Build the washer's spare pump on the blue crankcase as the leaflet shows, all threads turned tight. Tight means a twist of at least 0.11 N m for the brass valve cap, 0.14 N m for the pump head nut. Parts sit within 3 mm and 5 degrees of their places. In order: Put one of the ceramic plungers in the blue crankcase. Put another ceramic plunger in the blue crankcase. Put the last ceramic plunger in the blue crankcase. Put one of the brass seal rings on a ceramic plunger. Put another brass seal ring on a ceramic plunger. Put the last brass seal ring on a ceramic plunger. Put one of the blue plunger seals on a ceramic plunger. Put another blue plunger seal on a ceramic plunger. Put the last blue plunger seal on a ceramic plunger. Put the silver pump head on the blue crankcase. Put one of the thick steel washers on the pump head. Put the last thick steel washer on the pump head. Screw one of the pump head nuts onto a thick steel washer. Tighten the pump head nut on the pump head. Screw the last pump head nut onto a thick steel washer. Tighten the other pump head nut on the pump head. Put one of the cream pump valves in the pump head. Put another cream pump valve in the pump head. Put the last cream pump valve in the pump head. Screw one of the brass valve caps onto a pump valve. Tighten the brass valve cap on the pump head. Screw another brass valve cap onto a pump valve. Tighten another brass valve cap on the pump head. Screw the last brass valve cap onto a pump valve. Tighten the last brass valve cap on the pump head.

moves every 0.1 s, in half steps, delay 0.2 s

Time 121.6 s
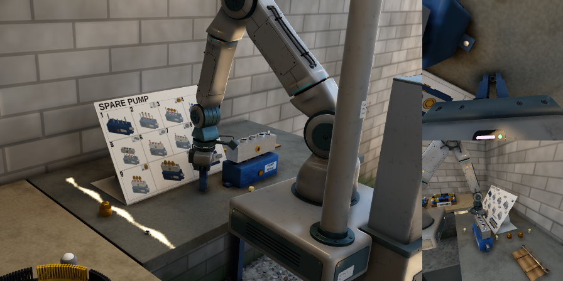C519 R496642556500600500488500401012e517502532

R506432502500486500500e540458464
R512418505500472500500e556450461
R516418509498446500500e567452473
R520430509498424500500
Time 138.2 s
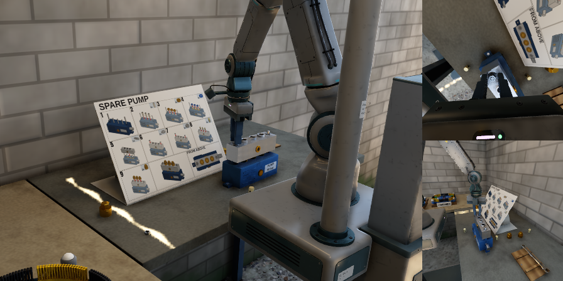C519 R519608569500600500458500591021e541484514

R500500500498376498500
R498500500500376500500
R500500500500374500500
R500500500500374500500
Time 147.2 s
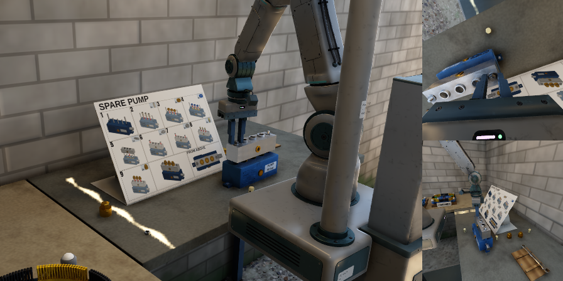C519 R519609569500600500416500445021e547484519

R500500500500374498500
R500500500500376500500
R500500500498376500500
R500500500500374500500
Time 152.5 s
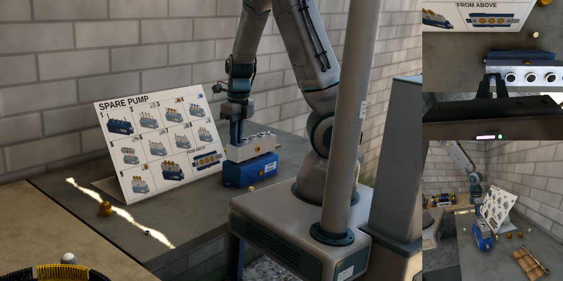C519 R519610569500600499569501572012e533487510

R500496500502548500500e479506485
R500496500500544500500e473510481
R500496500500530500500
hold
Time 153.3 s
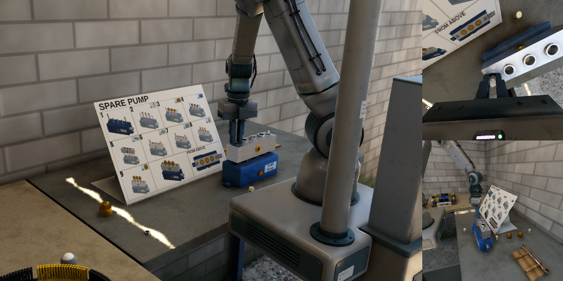C519 R519610569500600500593500537012e527489506

hold
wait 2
R500482498e499498482
R496468494e498498464
R481468475502496500500e492502446
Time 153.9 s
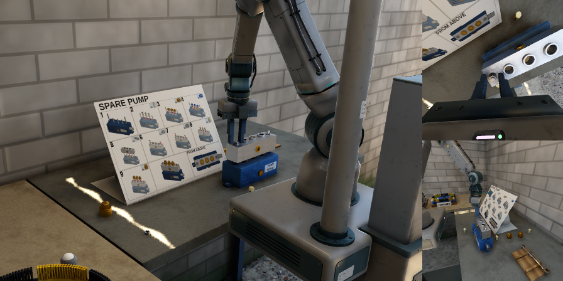C519 R519609569500600500593500536023e527489506

R464486452500486500500e481510433
R442510425500462500500e485510433
R432530411500434500500e502502450
R434540411500412500500
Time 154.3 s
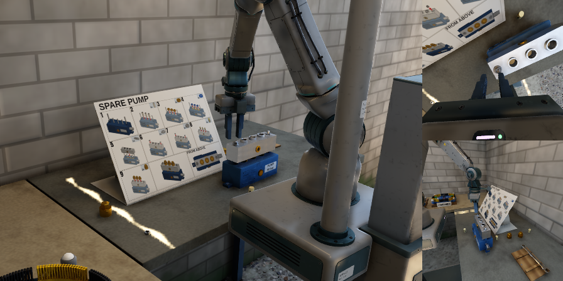C519 R516604564500600500592500539023e525490497

R442538421498404500500
R449534430498400500500
R453530436498398500500
R455528442500398500500
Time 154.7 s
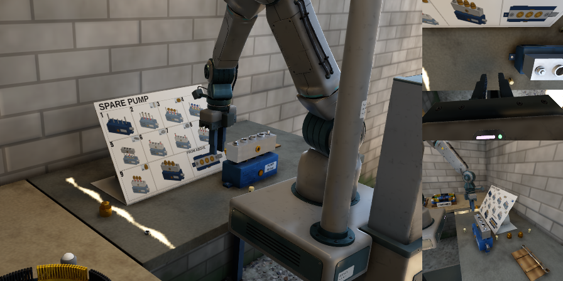C519 R504611547500600500559500581023e526490490

R457528446500400500503
R457526446500400500500
R459526446498398500500
R461526446498398500500
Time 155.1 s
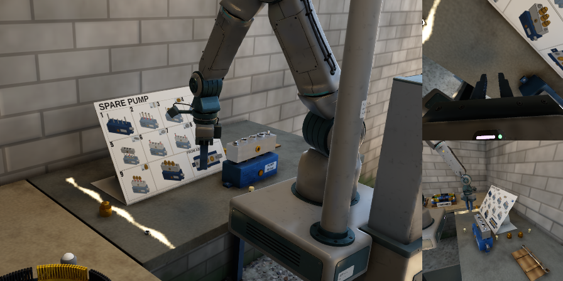C519 R495617535500600500493500600026e527489491

R461526446498400500500
R459526444500400500500
R457528442500398500500
R455530440500398500500
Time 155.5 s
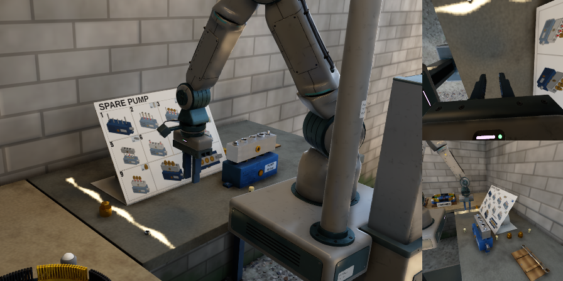C519 R487622524500600500430500571026e524491492

R451532436498400500500
R447536428498400500500
R440538421500404500500
R440538419500420500500
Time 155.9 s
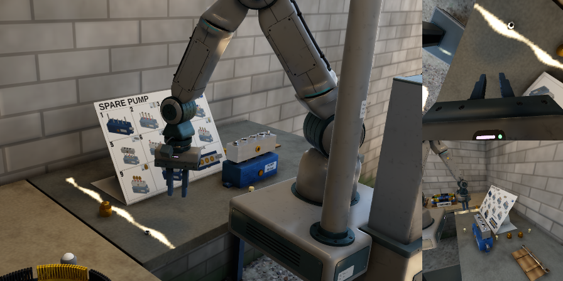C519 R478628512500600500400500509026e519494492

R444536422500444500500
R459528442500470500500
R472518463500488500500
R487506483
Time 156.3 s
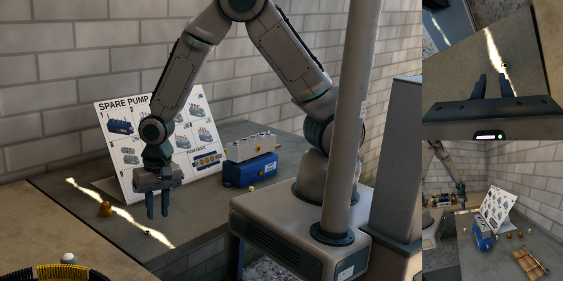C519 R467635496500600500411500455026e510501488

R496502494
hold
hold
hold
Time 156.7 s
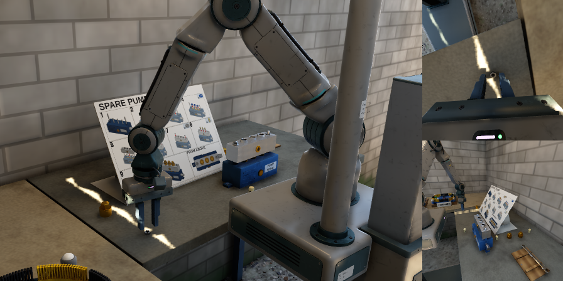C519 R463638491500600500413500450026e507504485

R498510502498496500500
R498518502498492500500
R498524504500492500500
R498520502500494502500
R500514500
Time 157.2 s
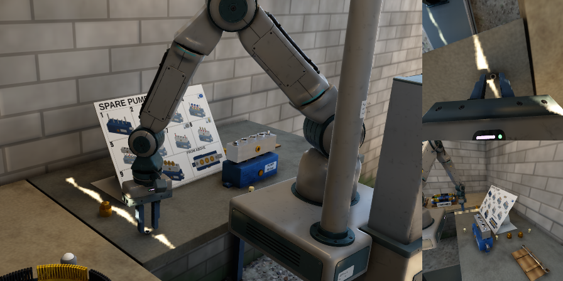C519 R463640491500600499415500447026e506505486

hold
hold
R500500500500500500482
hold
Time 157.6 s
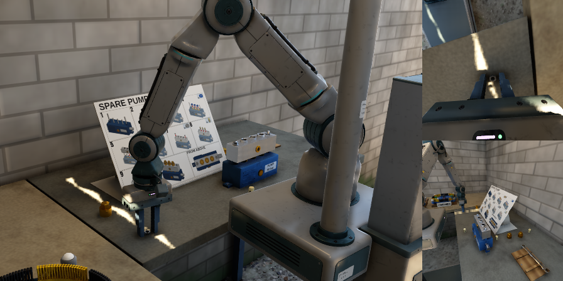C519 R463642491500600500416499446026e504506487

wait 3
R500500500500500500495
hold
hold
R502480502
R506458508
R523434529500496500500
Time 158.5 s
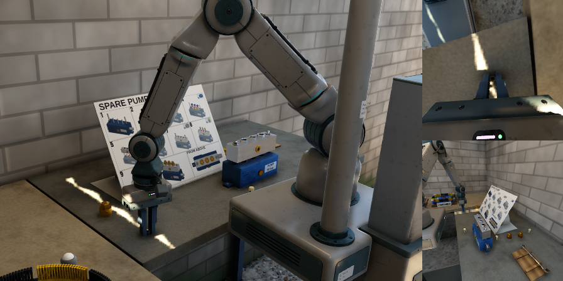C519 R462642491500600500416500446012e504507487

R542424552500492500500
R564426577500480500500
R576434593500464498500
R585446602500446498500
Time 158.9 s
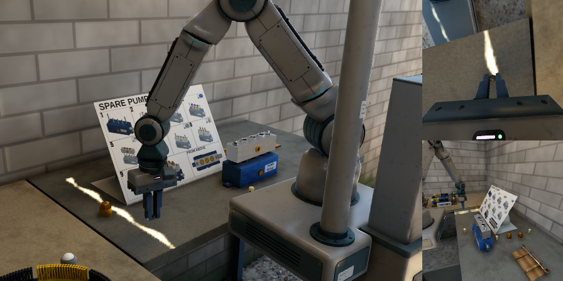C519 R466631496499600500418499443012e513498490

R585454604500434498500
R587458604502422498500
R587460604502414498500
R587462604500406500500
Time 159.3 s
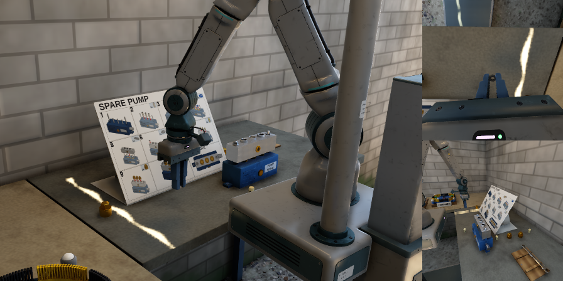C519 R482620516499600499441499420012e529488504

R587464602500404500500
R583464600500402500500
R583464598502400498500
R581464600502400498500
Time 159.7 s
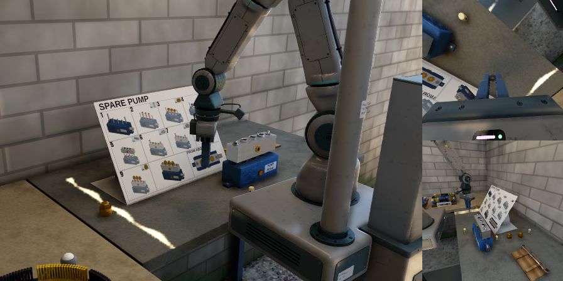C519 R499612537499600499498499400012e545483512

R585462602502402498500
R587462602500404500500
R587462604500408500500
R587464606500416500500
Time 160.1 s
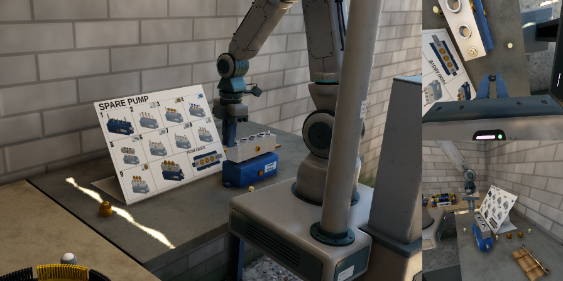C519 R515605556500600500561500421012e555481514

R589466606502426498500
R589474604502442498500e504508534
R585482598500456500500
R568502583500472500500
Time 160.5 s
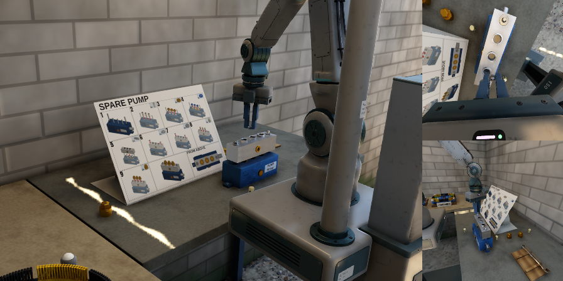C519 R532598577500600499594500467012e560481518

R553520564500484500500
R530532537
R513532515
R502522502
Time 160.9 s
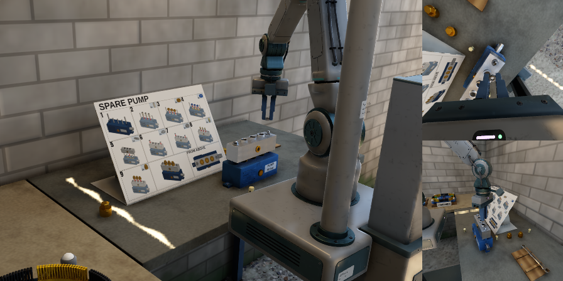C519 R546597594499600499599500489012e560484528

hold
hold
hold
R498514502
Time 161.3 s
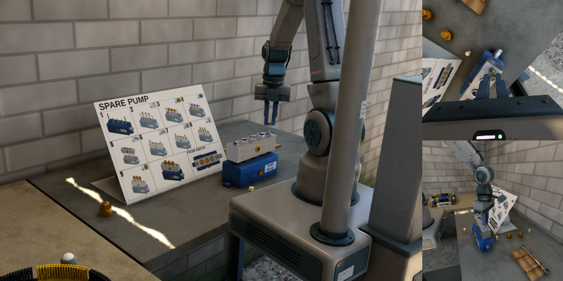C519 R548602597500600499599500490012e559485532

R496528502
R498536502
R500528500
R500516500
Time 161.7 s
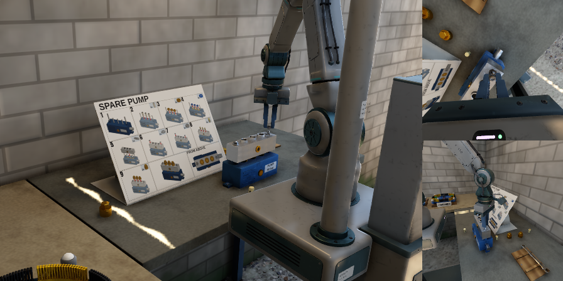C519 R547605597500600499599500490012e558486534

hold
hold
R498504500500538500500
R500504500502580500500
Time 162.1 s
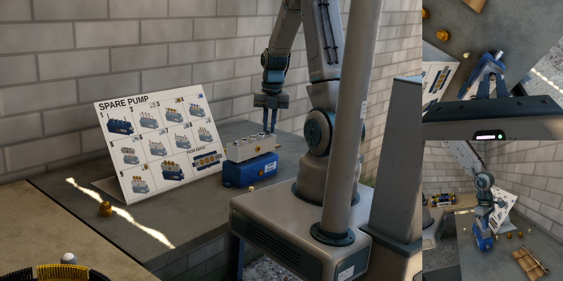C519 R547608597500600499599500490012e557487536

R500504498502610498500
R498504498500620498500
R498504498500626500500e468504495
R498504498500628500500
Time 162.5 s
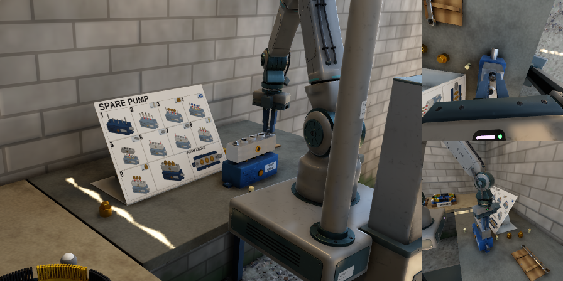C519 R547608597500600500580500440012e555487536

R498504498500626500500
R498502498500626500500
R498502498500626500500
R496502500500628500500e464508496
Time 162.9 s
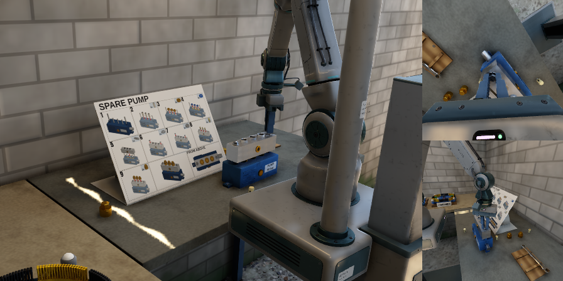C519 R547608597500600500507500400012e550488534

R496502500502628500500
R496502500502628500500
R496502500502626500500
R496502500502626502500e456514494
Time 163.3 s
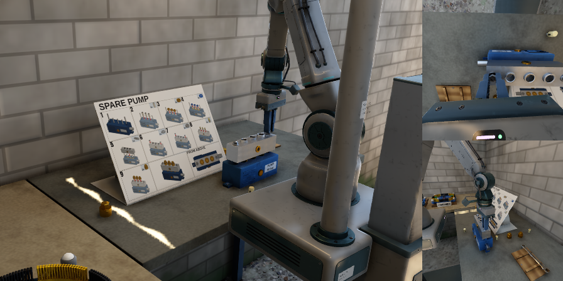C519 R547608596500600500428500430012e544489533

R496502500502626502500
R496500502502628500500
R496500502500628500500
R496500502502628500500e444526495
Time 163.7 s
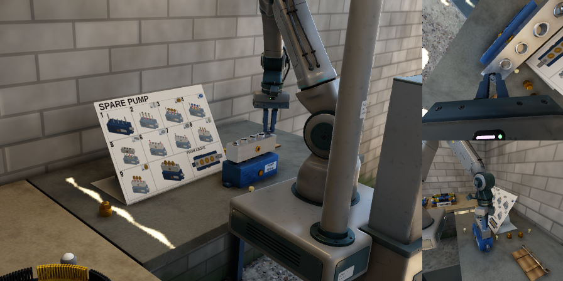C519 R547608596500600500400500509012e536491532

R496500502502626500500
R496500502502626500500
R496500502502626502500e442536495
R496500502502626502500
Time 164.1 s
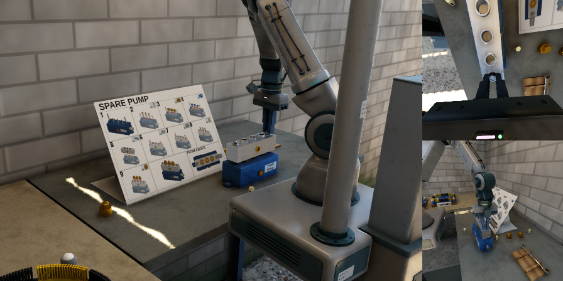C519 R547608597500600499442501582012e525496531

R496500502502626500500
R496498502502626500500
R496498500502626500500e440550497
R496498500502626500500
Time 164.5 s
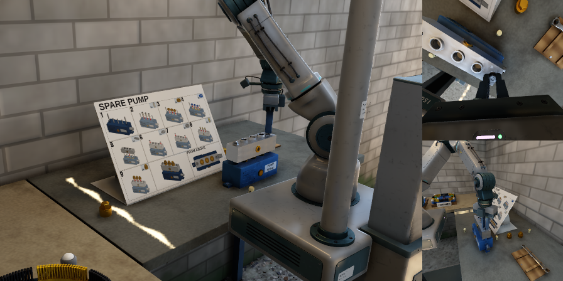C519 R547608597500600499524501597012e514504530

R496498500502626500500
R496498500502624500500
R496498500502614500500
R496498500502598500500e464546500
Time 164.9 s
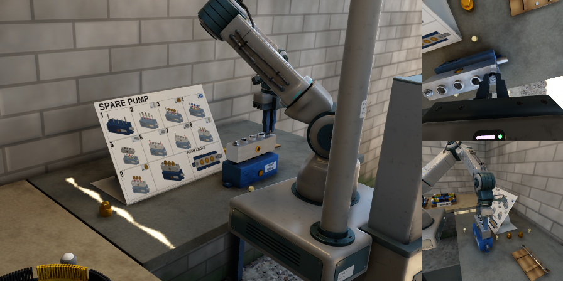C519 R548609597500600499589500545012e503514530

R496498498502560500500
R494498498502526500500
hold
hold
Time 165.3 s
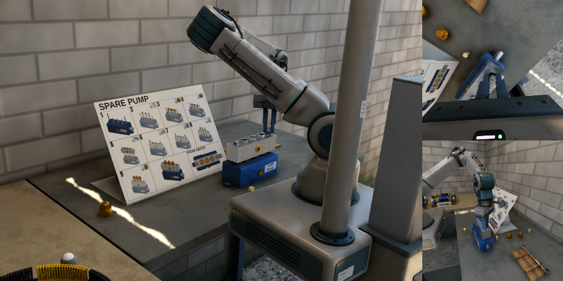C519 R548609597501600500600499491012e497522531

R498500500500500500500
hold
hold
hold
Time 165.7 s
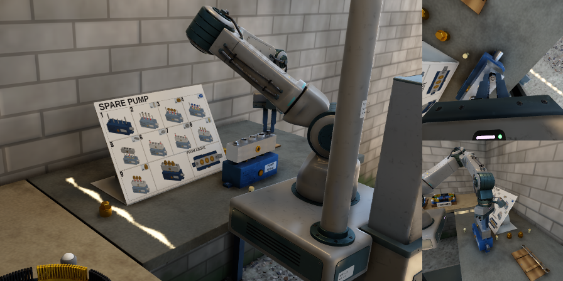C519 R548609597501600500599499489012e496522530

R500500500
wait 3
R500500500500500500510
R500500500500500500509
hold
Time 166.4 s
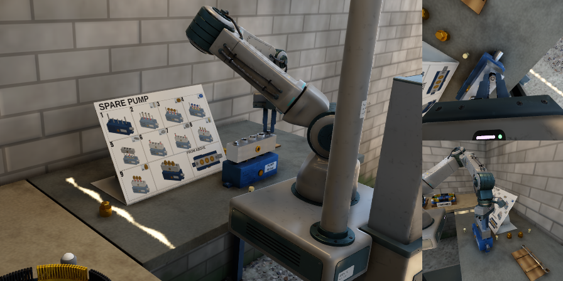C519 R548609597501600500599499489015e496522530

R498500500498474502500
R496498498498436502500
R496496498498404502500
R498496500500386500500e538450494
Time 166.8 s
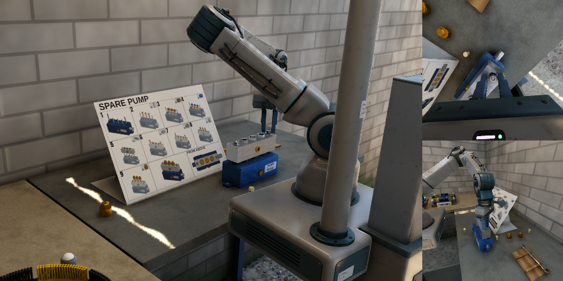C519 R547609597500600500600500500021e497522530

R500498500500378500500
R502500500500374498500
R502498500498374500500
R502498500498374500500e554454499
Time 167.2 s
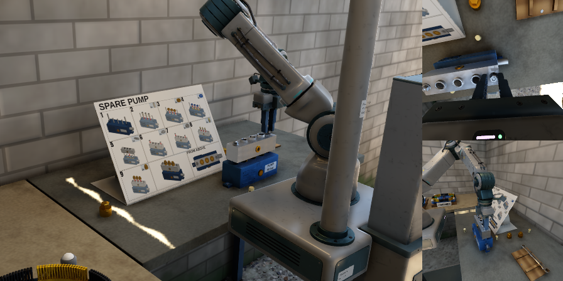C519 R547608597500600500571500571021e504512530

R500498502498376500500
R500500500500376500500
R500498500500376500500
R502500500500374500500e554466503
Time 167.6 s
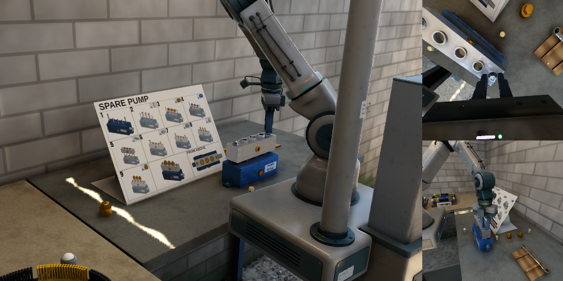C519 R547608597500600499492501600021e515502530

R500500500498374498500
R500502498498376498500
R500500500498376500500
R502500500498376500500
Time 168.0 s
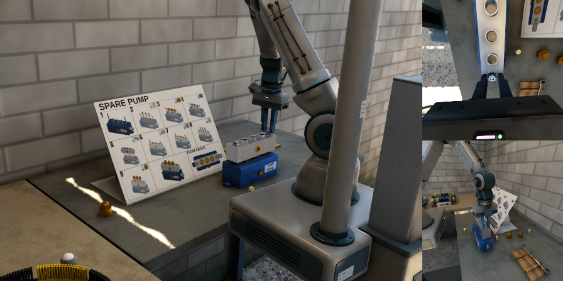C519 R547608597500600500419500558021e527495531

R500500500500374500500e544484506
R500500500500374500500
R500500498498376500500
R502500500498376500500
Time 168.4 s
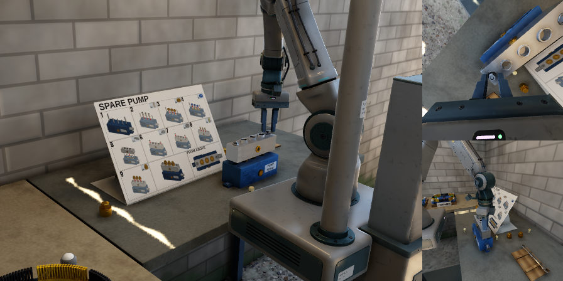C519 R547608597500600500403500476021e537491532

R500500500498376500500
R500500500500374500500e528494505
R500500500500374500500
R500502500500374500500
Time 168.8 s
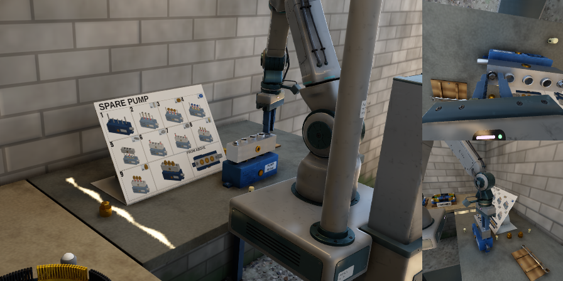C519 R547608597500600499455500411021e545489534

R500500500498376500500
R500500500498376500500
R500500500498376500500
R500500500500374502500
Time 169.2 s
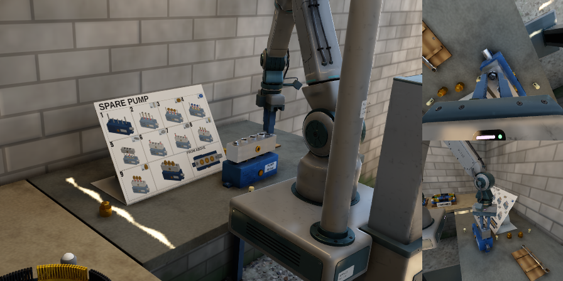C519 R547608597500600499538499408021e550488535

R500500500500382502500e518498503
R500500500500396500500
R500500500500426500500
R500500500500464500500
